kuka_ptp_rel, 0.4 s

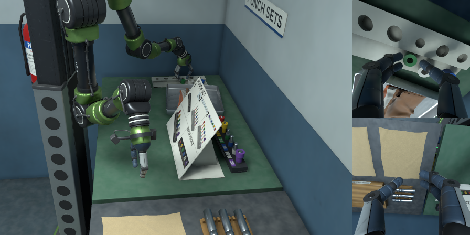R joints 44 -7 138 -16 -94 -162, 307 -477 1098, 0 0 -100, -37 93 0, 34, tips 0 -26 146, 12 25 147, -12 25 147. L joints 62 20 64 28 -52 135, 374 696 861, 0 0 -100, 88 47 0, 34, tips 0 26 145, 12 -25 147, -12 -25 147. Torso joints 759. Base. Camera 453 -1310 1798, -5 85 -52, 100 8 4

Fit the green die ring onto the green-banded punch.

R: GRIP(34.3)
L: PTP_REL {A1 0.04, A2 0.35, A3 -2.23, A4 0.74, A5 1.63, A6 -1.18}
L: GRIP(34.4)
